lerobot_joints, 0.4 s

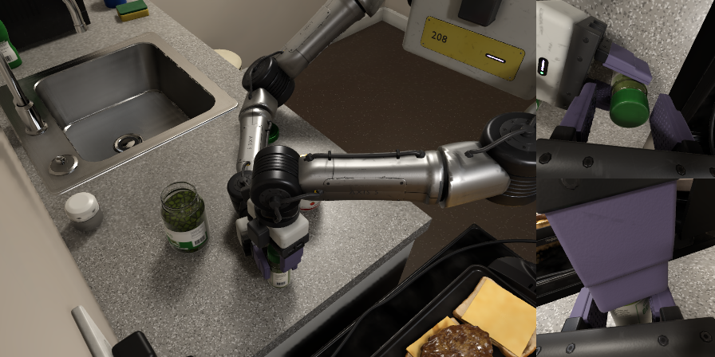R joints 47 24 -60 74 -31 24 -99, 647 -15 54, 44 90 0, 90 -44 0, 41. L joints 86 1 -92 52 88 -86 -139, 646 -18 98, 0 0 -100, 16 99 0, 59. Torso joints 455. Base. Camera 953 277 740, -47 -48 -74, -69 72 -3
{"right_j1.pos": 47.0, "right_j2.pos": 24.0, "right_j3.pos": -60.4, "right_j4.pos": 73.5, "right_j5.pos": -31.3, "right_j6.pos": 23.8, "right_j7.pos": -98.7, "right_grip.pos": 44, "left_j1.pos": 85.8, "left_j2.pos": 1.4, "left_j3.pos": -91.7, "left_j4.pos": 51.8, "left_j5.pos": 87.6, "left_j6.pos": -85.8, "left_j7.pos": -138.9, "left_grip.pos": 63, "t1.pos": 455.5, "forward.pos": 0.0, "left.pos": 0.0, "turn_left.pos": 0.0}

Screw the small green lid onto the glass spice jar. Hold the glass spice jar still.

{"right_j1.pos": 47.1, "right_j2.pos": 23.9, "right_j3.pos": -60.4, "right_j4.pos": 73.4, "right_j5.pos": -31.3, "right_j6.pos": 23.9, "right_j7.pos": -98.8, "right_grip.pos": 86, "left_j1.pos": 86.7, "left_j2.pos": 1.7, "left_j3.pos": -91.1, "left_j4.pos": 52.0, "left_j5.pos": 87.9, "left_j6.pos": -86.8, "left_j7.pos": -137.1, "left_grip.pos": 65, "t1.pos": 455.6, "forward.pos": 0.0, "left.pos": 0.0, "turn_left.pos": 0.0}
